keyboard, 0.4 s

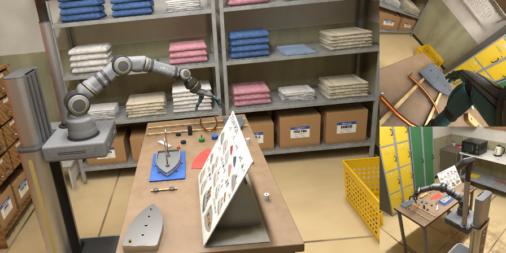R 38 623 1844, 2 100 0, 100 -2 1, 81, tips 13 -21 98, 18 99 98, 3 100 100. Base. Camera 728, -3 36 93, 100 9 0

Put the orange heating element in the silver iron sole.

> a1 f14 s1
